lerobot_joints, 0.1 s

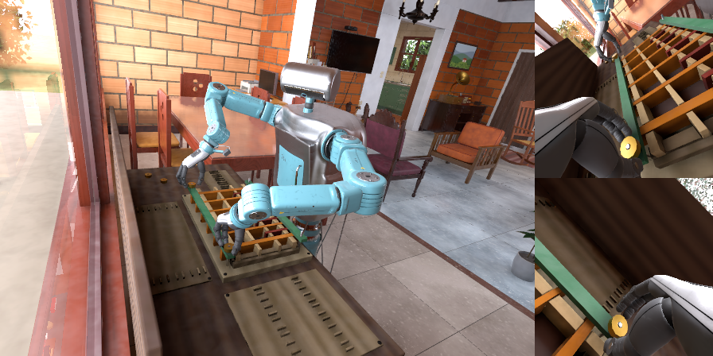R joints 119 26 -115 112 57 -64 93, 545 -72 71, 0 0 -100, 100 9 0, 40, tips 15 19 124, 24 74 125, 7 74 125. L joints 99 64 -91 81 122 -67 -65, 544 338 70, 0 0 -100, -27 96 0, 34, tips 15 -22 124, 23 -71 125, 7 -71 125. Torso joints 204. Base. Camera 815 962 586, -46 -79 -40, -88 45 13
{"right_j1.pos": 118.9, "right_j2.pos": 26.0, "right_j3.pos": -115.3, "right_j4.pos": 111.7, "right_j5.pos": 57.1, "right_j6.pos": -64.3, "right_j7.pos": 92.8, "right_grip.pos": 42, "right_thumb_x.pos": 14.6, "right_thumb_y.pos": 18.9, "right_thumb_z.pos": 124.4, "right_index_x.pos": 23.9, "right_index_y.pos": 74.3, "right_index_z.pos": 125.5, "right_middle_x.pos": 6.7, "right_middle_y.pos": 74.0, "right_middle_z.pos": 125.5, "left_j1.pos": 99.0, "left_j2.pos": 63.8, "left_j3.pos": -91.1, "left_j4.pos": 81.3, "left_j5.pos": 122.0, "left_j6.pos": -66.9, "left_j7.pos": -64.8, "left_grip.pos": 36, "left_thumb_x.pos": 15.0, "left_thumb_y.pos": -21.9, "left_thumb_z.pos": 124.1, "left_index_x.pos": 23.5, "left_index_y.pos": -71.2, "left_index_z.pos": 125.4, "left_middle_x.pos": 6.8, "left_middle_y.pos": -71.5, "left_middle_z.pos": 124.9, "t1.pos": 204.3, "forward.pos": 0.0, "left.pos": 0.0, "turn_left.pos": 0.0}

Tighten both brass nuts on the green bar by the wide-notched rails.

{"right_j1.pos": 118.9, "right_j2.pos": 26.0, "right_j3.pos": -115.3, "right_j4.pos": 111.7, "right_j5.pos": 57.1, "right_j6.pos": -64.3, "right_j7.pos": 92.9, "right_grip.pos": 42, "right_thumb_x.pos": 14.9, "right_thumb_y.pos": 18.2, "right_thumb_z.pos": 124.4, "right_index_x.pos": 23.9, "right_index_y.pos": 74.2, "right_index_z.pos": 125.5, "right_middle_x.pos": 6.7, "right_middle_y.pos": 74.2, "right_middle_z.pos": 125.5, "left_j1.pos": 100.3, "left_j2.pos": 70.9, "left_j3.pos": -93.3, "left_j4.pos": 94.6, "left_j5.pos": 109.5, "left_j6.pos": -52.3, "left_j7.pos": -35.4, "left_grip.pos": 36, "left_thumb_x.pos": 14.4, "left_thumb_y.pos": -22.4, "left_thumb_z.pos": 123.8, "left_index_x.pos": 23.5, "left_index_y.pos": -71.1, "left_index_z.pos": 125.5, "left_middle_x.pos": 6.8, "left_middle_y.pos": -71.4, "left_middle_z.pos": 124.9, "t1.pos": 204.2, "forward.pos": 0.0, "left.pos": -0.1, "turn_left.pos": 0.0}
